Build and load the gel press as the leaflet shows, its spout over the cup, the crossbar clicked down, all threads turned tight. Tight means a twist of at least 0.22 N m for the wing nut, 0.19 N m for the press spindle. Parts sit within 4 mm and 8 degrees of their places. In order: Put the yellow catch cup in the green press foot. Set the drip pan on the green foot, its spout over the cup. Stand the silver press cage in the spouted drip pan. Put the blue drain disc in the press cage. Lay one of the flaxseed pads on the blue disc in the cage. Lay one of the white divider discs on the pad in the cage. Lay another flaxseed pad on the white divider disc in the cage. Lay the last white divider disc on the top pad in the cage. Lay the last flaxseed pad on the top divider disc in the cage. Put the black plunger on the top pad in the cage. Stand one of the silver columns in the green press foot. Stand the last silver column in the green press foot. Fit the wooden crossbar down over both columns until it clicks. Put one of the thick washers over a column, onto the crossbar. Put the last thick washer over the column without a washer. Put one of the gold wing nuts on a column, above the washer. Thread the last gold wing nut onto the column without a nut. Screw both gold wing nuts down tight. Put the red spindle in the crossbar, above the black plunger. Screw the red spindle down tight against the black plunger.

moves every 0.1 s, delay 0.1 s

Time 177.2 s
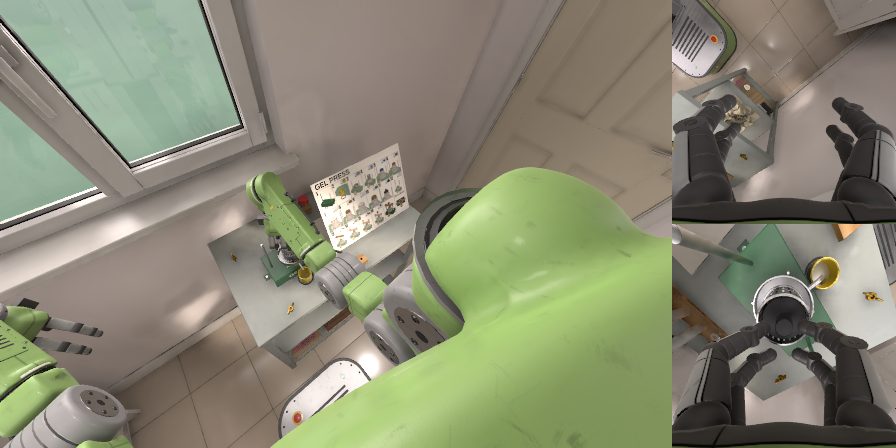C553 R454674363500600500503500400030t518477646i518523646m482519646r482481645e504623305 L346647280500600500400500510107t518562647i518439647m482438647r482562646e409608241

Rm500503501r500497501
R502498500r500498501
hold
Rm500501500
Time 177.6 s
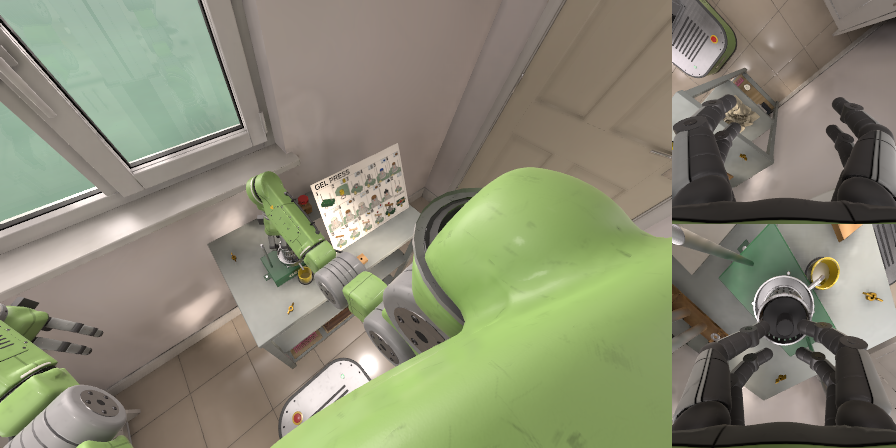C553 R454673363500600500503500400030t518477646i518523646m482523646r482477646e505623305 L346647280500600500400500510107t518562647i518439647m482438647r482562646e409608241

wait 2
R501488500t500498500i500502500m500503500r500498500
R501477501500499500500
R500470506500493500500m500502500r500498500
R498471512500485499500
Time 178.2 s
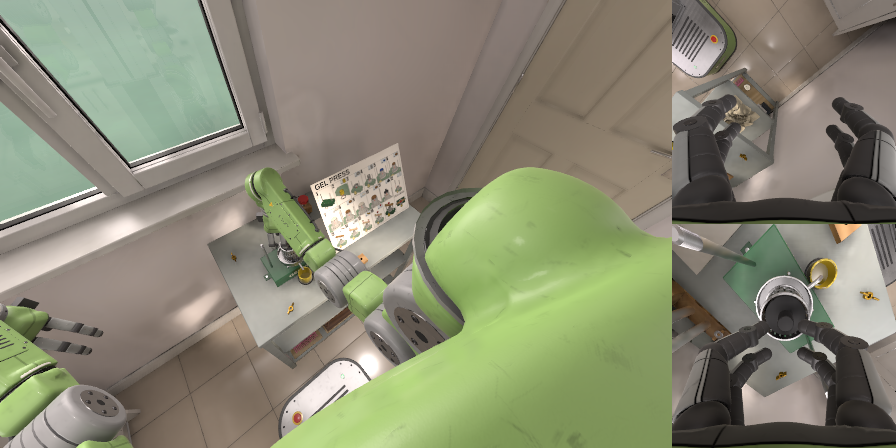C553 R454668363500600500504500400033t518476646i518524646m482525647r482476647e504620306 L346647280500600500400500510107t518562647i518439647m482438647r482562646e409608241

R496482521501476495500
R495496528503468491500
R493505534506460487500
R492508537510455485500
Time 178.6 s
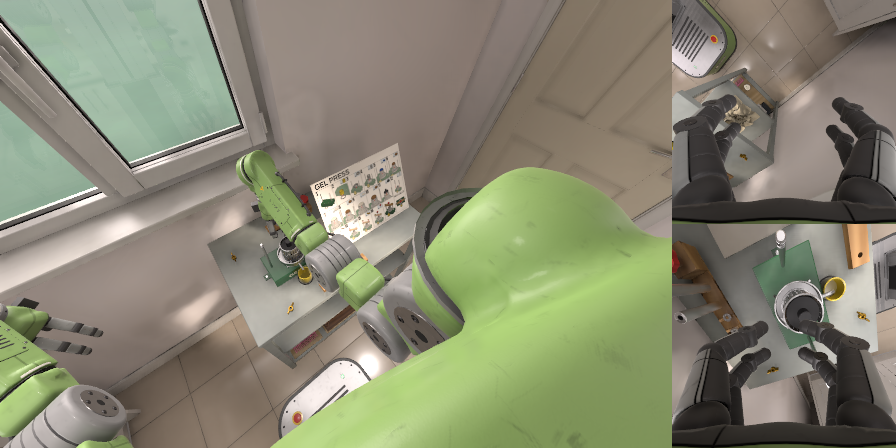C553 R452662373508600504540500408033t518475646i518525646m482525647r482475647e496611314 L346647280500600500400500510107t518562647i518439647m482438647r482562646e409608241

R492510537513453485500
R493510537516453487500
R494510537516452492500
R495510538514453496500
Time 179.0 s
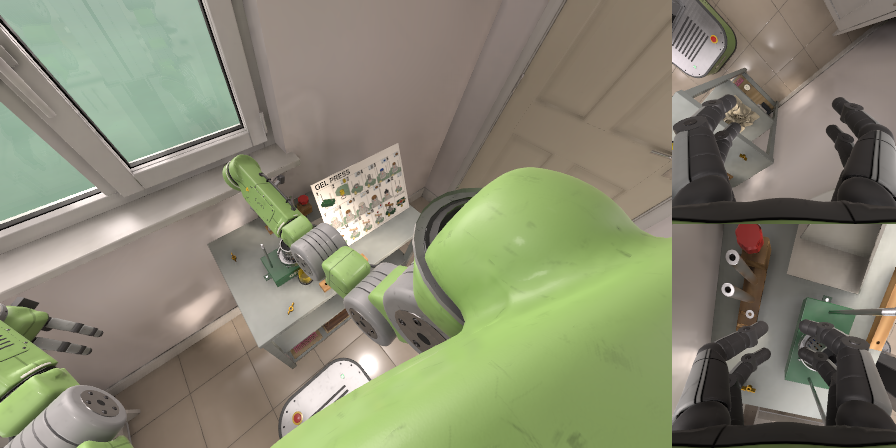C553 R449667391515593533592499460033t518475646i518525646m482525647r482475647e493612314 L346647280500600500400500510107t518562647i518439647m482438647r482562646e409608240

R497510537509456499500
R497511534504460500500
R498512527502469501500
R498513518501479502500
